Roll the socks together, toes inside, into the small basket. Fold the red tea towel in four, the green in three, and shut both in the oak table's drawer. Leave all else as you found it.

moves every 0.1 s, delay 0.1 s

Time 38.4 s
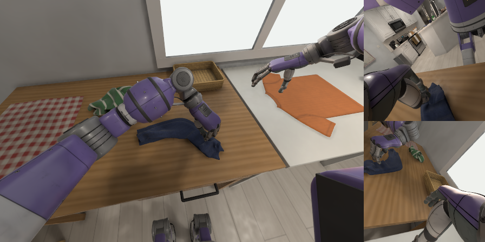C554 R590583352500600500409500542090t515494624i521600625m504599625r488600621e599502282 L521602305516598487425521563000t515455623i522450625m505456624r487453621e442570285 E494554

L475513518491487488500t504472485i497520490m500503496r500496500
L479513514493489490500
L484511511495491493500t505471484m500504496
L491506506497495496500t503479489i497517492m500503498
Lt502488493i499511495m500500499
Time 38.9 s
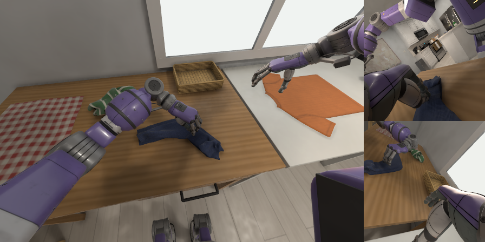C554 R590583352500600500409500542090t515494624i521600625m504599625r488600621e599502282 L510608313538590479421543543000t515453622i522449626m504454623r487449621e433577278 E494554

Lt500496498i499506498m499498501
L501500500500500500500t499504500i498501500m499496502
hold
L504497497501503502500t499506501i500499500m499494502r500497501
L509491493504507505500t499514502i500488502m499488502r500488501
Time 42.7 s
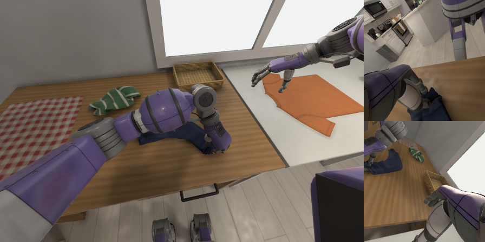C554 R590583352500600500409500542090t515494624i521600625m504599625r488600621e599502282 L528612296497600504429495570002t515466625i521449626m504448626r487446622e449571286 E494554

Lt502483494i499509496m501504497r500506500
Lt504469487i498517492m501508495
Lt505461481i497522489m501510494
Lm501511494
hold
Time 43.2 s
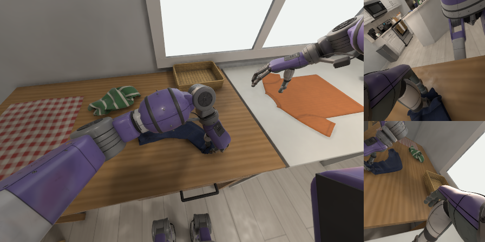C554 R590583352500600500409500542090t515494624i521600625m504599625r488600621e599502282 L528612297497600504429495570000t515464624i521449626m503450625r487453622e448571286 E494554

Lt505463481
Lm501512494
L498499501t505463481
L496493503
L492485507498500500500t505463481i497524488
L487479512497499498500
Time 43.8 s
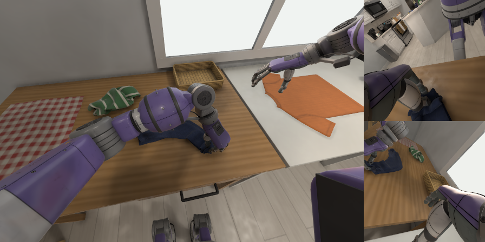C554 R590583352500600500409500542090t515494624i521600625m504599625r488600621e599502282 L527611297497600504429495570000t515463624i522449626m505449626r487453622e448570286 E494554

L481479518494496494500
L474483524490492488500
L469491526488489485500e470506491
L469501523489487485500e470510487
L472508519490485485500
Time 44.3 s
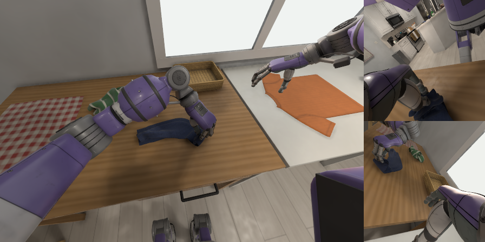C554 R590583352500600500409500542090t515494624i521600625m504599625r488600621e599502282 L516602307512599491423515562000t515463624i521449626m505449626r487453622e437569285 E494554

L474513516492483486500
L477513512494484489500
L482511509495487492500
L489507506497492494500
L496504502
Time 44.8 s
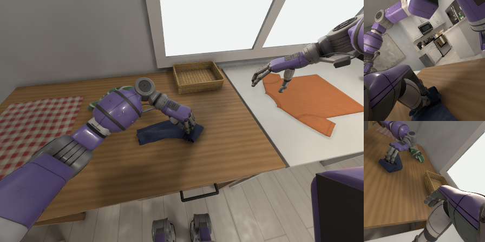C554 R590583352500600500409500542090t515494624i521600625m504599625r488600621e599502282 L504607315538591484416541535000t515462624i521449626m505449626r487453622e425577275 E494554

hold
hold
L500500500
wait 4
L500499500500499500500
L499499500t503474488i498515493m500505496r499494501
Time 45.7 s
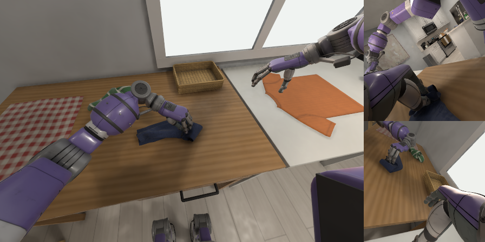C554 R590583352500600500409500542090t515494624i521600625m504599625r488600621e599502282 L503608315541590484416544532000t515462624i521449626m505449626r487453622e424578274 E494554

L498499500500498500500t501499498i500493500m499488500r499480502
L498498501t501522500i501473500m499469501r499470500
L498498501500498500500t502530501i503471500m500474500r500470500
L498498501500497500500t501529501i502476499m501483499r501483498
L496498500500496502500t500513500m501492498r501492499
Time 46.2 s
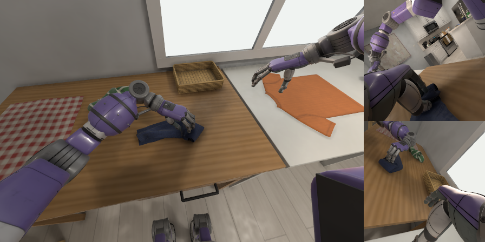C554 R590583352500600500409500542090t515494624i521600625m504599625r488600621e599502282 L503607316541590486415544530035t515477624i520428626m503425627r486425623e423578273 E494554

L493497501501495504500t500502499m500496499
L491497501501494506500t500499500
L491497502501493507500t500499500
L491497502502493507500
L491496501502493507500i500501500
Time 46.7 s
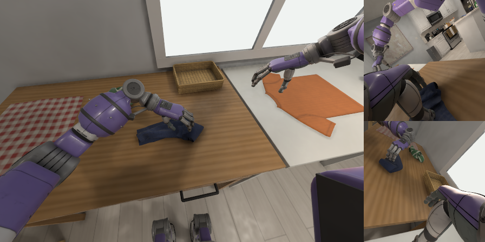C554 R590583352500600500409500542090t515494624i521600625m504599625r488600621e599502282 L499605316535593491409536521057t515489624i521417625m504418625r487418622e418577271 E494554

L491493501501493508500
L492487501502494510500
L498477501503497516500
L504470499503501522500
L512477497504506523500e518468533
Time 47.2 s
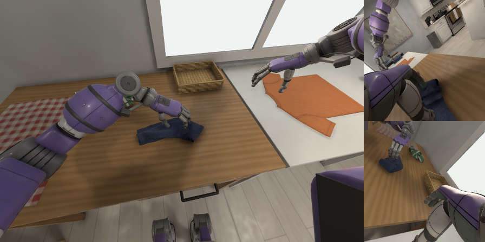C554 R590583352500600500409500542090t515494624i521600625m504599625r488600621e599502282 L494599317516599498402516512056t515489624i521418625m504418625r487418622e413570273 E494554

L517486496505509523500
L519495496505511522500
L521497495505512522500
L518499496504511518500
L513499497503508512500
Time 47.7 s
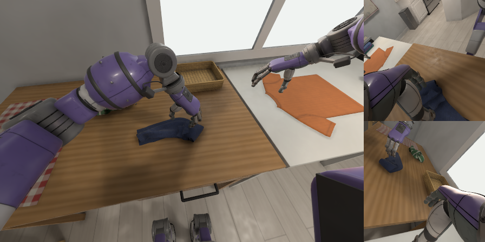C554 R590583352500600500409500542090t515494624i521600625m504599625r488600621e599502282 L501592316475596508408473527056t515489624i521418625m504418625r487417622e428556289 E494554

L506499498501504506500
hold
hold
hold
L508508499501504501500
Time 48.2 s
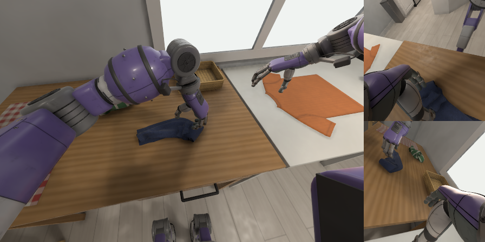C554 R590583352500600500409500542090t515494624i521600625m504599625r488600621e599502282 L504592315464593513414462533056t515489624i521418625m504418625r487417622e436553292 E494554

L516517497502508502500
L520524496502510502500
L518526497501510502500
L512525498501507501500
L505523499
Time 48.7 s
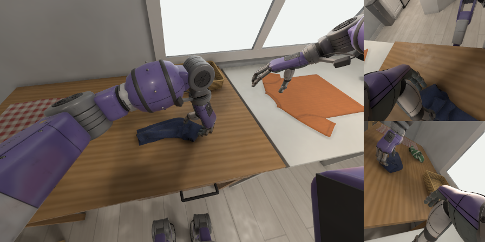C554 R590583352500600500409500542090t515494624i521600625m504599625r488600621e599502282 L512602314464591520421458545056t515489624i521418625m504418625r487417622e443556293 E494554

L501517500
L500512500500500500500
hold
L500502500
Li500499500
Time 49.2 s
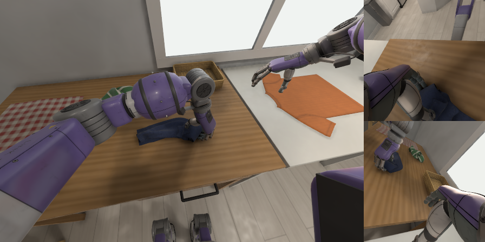C554 R590583352500600500409500542090t515494624i521600625m504599625r488600621e599502282 L513609314464591521421458545056t515489624i521419625m504418625r487417622e445560291 E494554

hold
Li499498500
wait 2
L499501501t500498500i500501500m500502500r500502500
L498502501t500495500i500505500m500505500r500505500
L498502502
L497502502t500495500i500505500m500505500r500505500
L497502502t500496500i500504500m500505500r500506500
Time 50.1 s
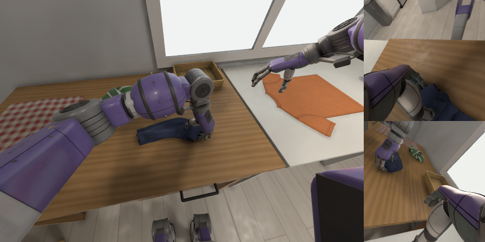C554 R590583352500600500409500542090t515494624i521600625m504599625r488600621e599502282 L512609314464591521421458546049t515486624i521422625m504422625r487421622e444560291 E494554

L498502501t500496500i500504500m500505500
L498502501t500496500i500504500m500505500r500506500
L497502502t500496500i500504500m500505500r500506500
L497502502t500496500m500505500r500506500
L497502502t500496500i500503501m500505500r500506500
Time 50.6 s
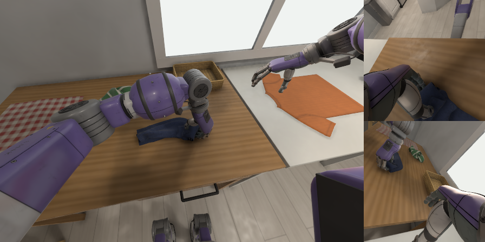C554 R590583352500600500409500542090t515494624i521600625m504599625r488600621e599502282 L511610315464591521421458545036t515480624i521429625m504429625r487429622e443560291 E494554

L497502502t499496500i500503501m500505500r500506500
L497502501t499495500i500503501m500505500r500506500
L497503501t500495500i500505500m500505500r500506499
L497503502t500495500i500505500m500505500r500506499
L497503502t500495500i500505500m500505500r500506500
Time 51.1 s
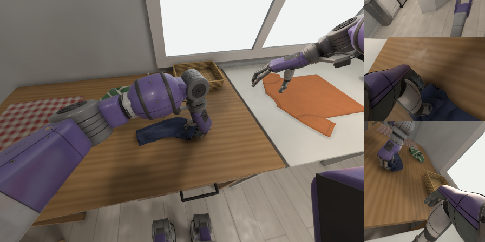C554 R590583352500600500409500542090t515494624i521600625m504599625r488600621e599502282 L510611316464591521421458545024t515475625i521435625m504436625r487438622e442560291 E494554

L497502501500501501500t500495500i500504500m500505500r500505500
L497502501t500494500i500504500m500505500r500505500
L497502502t500494500i500505500m500505500r500506500
L497502502t500493500m500505500r500505500
L497501502499499498500t500492499i500505500m500506500r500505500
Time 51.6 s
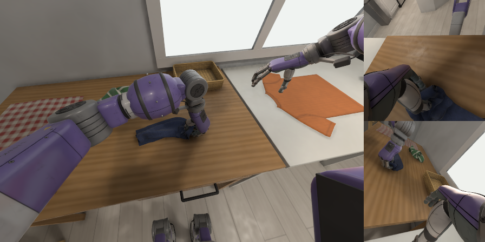C554 R590583352500600500409500542090t515494624i521600625m504599625r488600621e599502282 L508611316463591521422458546012t515469625i521442625m504443626r487446622e442560291 E494554

L494492503496494491500t500496499i500506500m500506500r500505500
L490483505493489483500m500507499
L486479506491486479500i500508499m500507499e465505488
L485479506492484478500t501494499i500505499m500503499
L484483505494483479500t502479494i499511496m501506497
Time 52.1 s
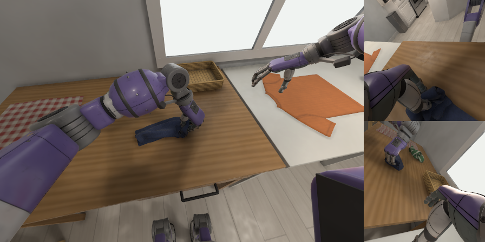C554 R590583352500600500409500542090t515494624i521600625m504599625r488600621e599502282 L505606318481598509410479537007t514469625i521446627m504449627r487453622e432562288 E494554

L482488503495483480500t504465487i498518492m501510494
L479493502496482480500t506457479i498523488m501513492
L477498501497482479500t506459480
L476505498499482479500i497524488m501515491
L476511497500483480500
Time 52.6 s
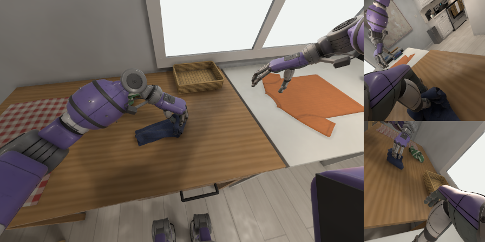C554 R590583352500600500409500542090t515494624i521600625m504599625r488600621e599502282 L496600319519598500402519506004t514466625i521447626m509447627r487452622e412570273 E494554

L479512497501486484500m497516491
L485510498501490489500
L492507499500494494500
Lt507460481
hold
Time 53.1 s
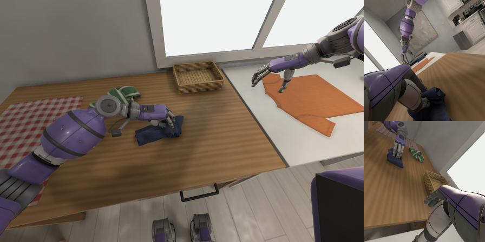C554 R590583352500600500409500542090t515494624i521600625m504599625r488600621e599502282 L487605319543590508411543484003t512465625i521447626m501447627r487452622e402578255 E494554

Li498526488
hold
Lt507461480
Lm505516492
hold
Lt506467485i498520491m504512493r500497500
L499500499500500499500t504491496i500500499m503495498r499482502
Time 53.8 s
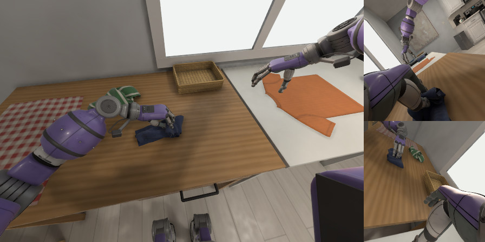C554 R590583352500600500409500542090t515494624i521600625m504599625r488600621e599502282 L487605319543590507411543484003t512465625i521447626m501447628r487452622e402578255 E494554

L498499499t503516500i500476501m501476500r498469501
L497499499t502524500i499475500m501474500r500473500
L495499499500500501500t501529500i498476498m502479498r502485498
L492500498500500503500t500516499i499486497m502488497r502491498
L491499498499500505500t500505499i500494498m501495498
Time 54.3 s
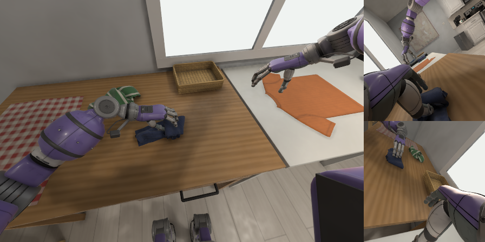C554 R590583352500600500409500542090t515494624i521600625m504599625r488600621e599502282 L486605318543590507411543484047t515485625i521423627m503422627r486422623e401578254 E494554

L490499497499500506500t500499500i501498500m500498500
L490499497499500506500
L490500497499500506500
L490498498499500506500t500499500
L491496497498500507500
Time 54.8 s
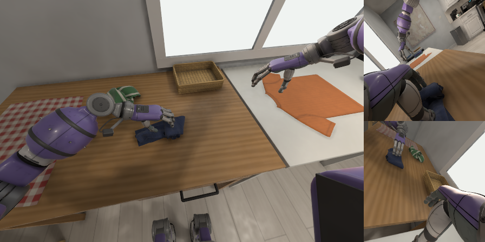C554 R590583352500600500409500542090t515494624i521600625m504599625r488600621e599502282 L480604317533594506407534484057t515489624i521417625m504418625r487417622e398574254 E494554

L494487497497500512500
L498473499496501518500e499475526
L505471501496501522500
L515480504496500524500
L522489506495500525500
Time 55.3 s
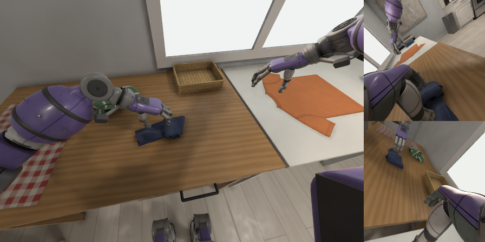C554 R590583352500600500409500542090t515494624i521600625m504599625r488600621e599502282 L477596316507600501402507483056t515489624i521417625m504418625r487417622e398565264 E494554

L526494507495500525500
L523497506496500521500
L518498504498500516500
L510499502499500510500
L504500501
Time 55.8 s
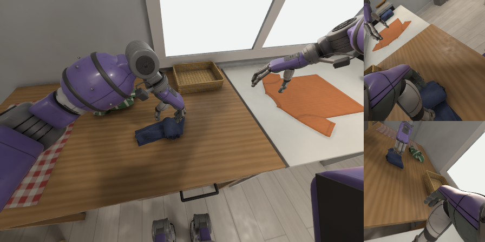C554 R590583352500600500409500542090t515494624i521600625m504599625r488600621e599502282 L487592318467594494407466484056t515489624i521417625m504418625r487417622e418556285 E494554

hold
hold
hold
hold
L509508502500504501500
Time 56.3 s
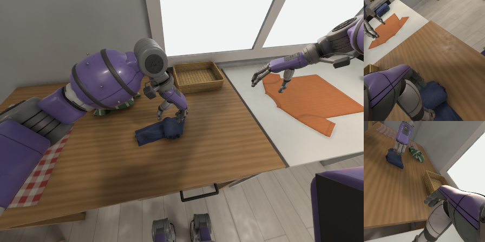C554 R590583352500600500409500542090t515494624i521600625m504599625r488600621e599502282 L488592319463593494409463484056t515489624i521417625m504418625r487417622e421555287 E494554

L517517504499507503500
L521524505499509503500
L520527506500509503500
L513525504500506502500
L506522501
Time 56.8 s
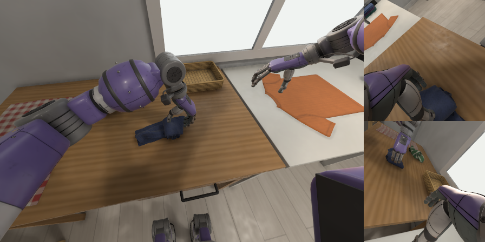C554 R590583352500600500409500542090t515494624i521600625m504599625r488600621e599502282 L497603321458591498409458497056t515489624i521417625m504418625r487417622e430558289 E494554

L501517500
L500513500
L500506500
hold
hold
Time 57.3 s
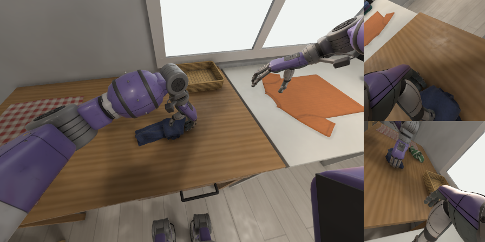C554 R590583352500600500409500542090t515494624i521600625m504599625r488600621e599502282 L497609321458591498409458497056t515489624i521418625m504418625r487417622e432561288 E494554

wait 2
Li499500500
hold
Lt500498500i500502500m500502500r500502500
L499501500t500495500i500505500m500505500r500505500
L498502500m500505500
L497502500t500495500i500505500m500505500r500505500
L497501500t500496500i500505500m500505500r500505500
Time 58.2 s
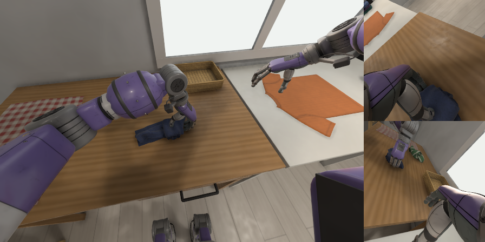C554 R590583352500600500409500542090t515494624i521600625m504599625r488600621e599502282 L497610321458591498409458497047t515485624i521423625m504422625r487421622e432562288 E494554

L497501500t500496500i500505500m500505500r500505500
L497502500t500496500i500505500m500505500r500505500
L497502500t500496500i500505500m500505500r500505500
L498501500t500496500i500505500m500505500r500505500
L498501500t500496500i500505500m500505500r500505500
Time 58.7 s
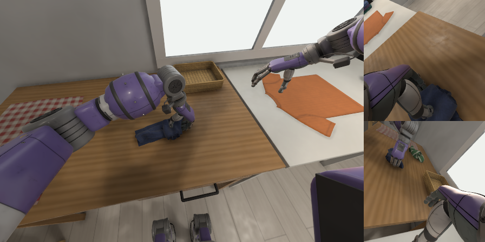C554 R590583352500600500409500542090t515494624i521600625m504599625r488600621e599502282 L495610321458591498409458497035t515480624i521430625m504430625r487429622e430562287 E494554

L497501499501500501500t500496500i500505500m500505500r500505500
L497501499t500496500i500505500m500505500r500506500
L497502500500500500500t500495500i500505500m500505500r500506500
L498502500t500495500i500505500m500505500r500506500
L497501500t500495500i500505500m500505500r500506500
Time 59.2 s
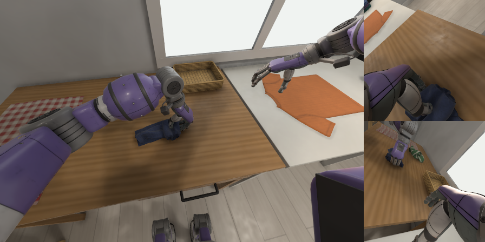C554 R590583352500600500409500542090t515494624i521600625m504599625r488600621e599502282 L494611321458591499409458497022t515474625i521437625m504437626r487437622e429562287 E494554

L497501500t500494500i500505500m500506500r500506500
L497502499t500494500i500506500m500506500r500506500
L497502499t499493500i500506500m500506500r500506500
L497502500t499492499i500507499m500506499r500506499
L497502500t499496499i500508499m500507499r500506499
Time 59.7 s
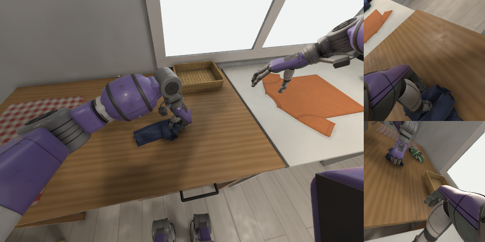C554 R590583352500600500409500542090t515494624i521600625m504599625r488600621e599502282 L493611321458591499409458497012t515471626i521443626m504444626r487445622e428563286 E494554

L497503500i500508499m500507499r500506499
L496501500500500499500i500507498m500506499r500505500
L494498499501499496500t500490498i500504499m500502499
L491490498501497488500t502474493i499511496m501505497e474501488
L487481498501494479500t504461485i498517492m501509495
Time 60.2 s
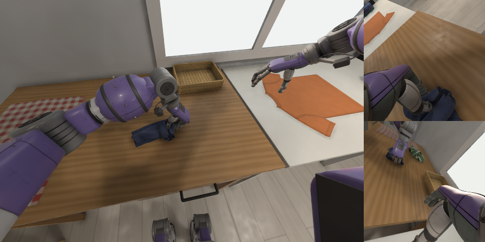C554 R590583352500600500409500542090t515494624i521600625m504599625r488600621e599502282 L491611320462593499408462496008t515473626i521450625m504449626r487452622e425563285 E494554

L483477497503492475500t505457480i497522489m501512494
L481479496504492474500t505458480
L478485494504491474500i497523488
L475491493504491475500t505459480i497524488m503512493
L473499492505491476500t505459480m504513493
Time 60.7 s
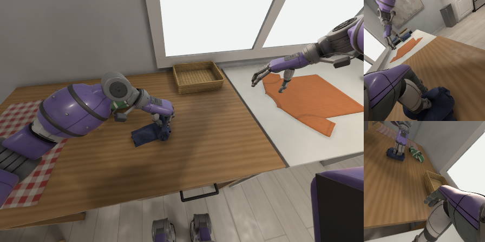C554 R590583352500600500409500542090t515494624i521600625m504599625r488600621e599502282 L482601318507600503402508481004t515468625i522448626m501449626r487452622e403566268 E494554

L472508491506490476500
L476512492506491480500
L482512494505494485500
L490509497503496492500i497526487
hold
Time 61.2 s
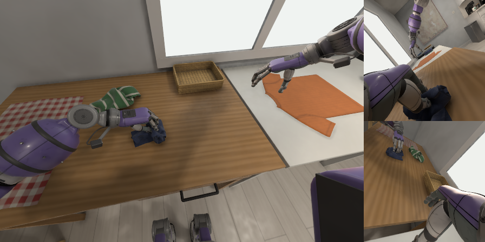C554 R590583352500600500409500542090t515494624i521600625m504599625r488600621e599502282 L472604315540590515415543470004t514467625i521448626m501449626r487452622e390571243 E494554

hold
hold
hold
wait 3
L498500500499500499500t505460481
L497500499t504467486i498518492m503508495r500496500
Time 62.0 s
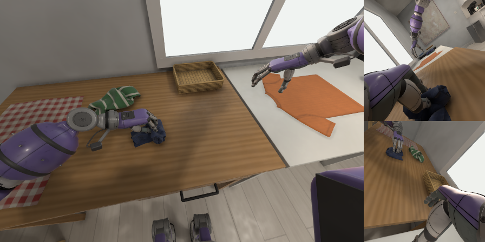C554 R590583352500600500409500542090t515494624i521600625m504599625r488600621e599502282 L471605315541590516415544469004t514467625i522448626m501449626r487451622e390571241 E494554

L497501499t502491496i499497499m502491499r499482502
L496500499t501516500i500476500m502476500r500474501
L495500498499501501500t501524500i501472499m502471499r499471500
L494499497499501502500t501528500i501474498m502476499r502482498
L492499497498500504500t500514500i500487499m501488499
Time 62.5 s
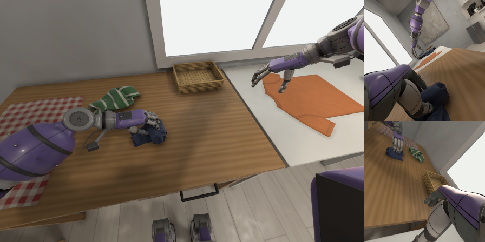C554 R590583352500600500409500542090t515494624i521600625m504599625r488600621e599502282 L469605314540590514415543469042t515482625i521424626m504424626r486423623e389570241 E494554

L490499496498500506500t500504500i500496500m500497500r501497499
L489499496498500507500t499498500i500501500
L490499496497500506500t500498500e493488501
L490498496497500506500
L492494496497500507500
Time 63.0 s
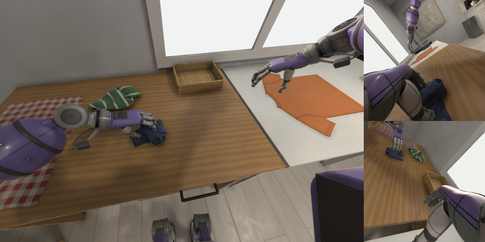C554 R590583352500600500409500542090t515494624i521600625m504599625r488600621e599502282 L463604312531595510411532468056t515489624i521418625m504417626r487418622e386565240 E494554

L494482497495501513500
L498472499493501519500
L508474503492500522500
L518482507491500524500
L524490510491500525500
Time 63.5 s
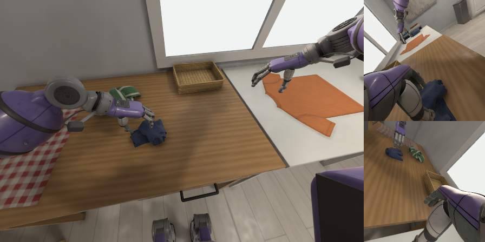C554 R590583352500600500409500542090t515494624i521600625m504599625r488600621e599502282 L463594311500600499406500466056t515489624i521418625m504418626r487418622e387559251 E494554

L525495511491500524500
L521497509493500520500
L515499505495500514500
L508500502498500508500
hold
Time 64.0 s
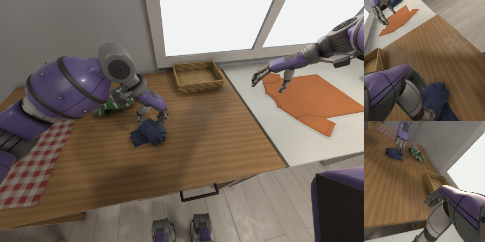C554 R590583352500600500409500542090t515494624i521600625m504599625r488600621e599502282 L472592315465593487413463469056t515489624i521418625m504417626r487418622e406556277 E494554

L500500500
hold
L501501500
L505509501499500501500
L510518502498499502500
L512524503498499502500
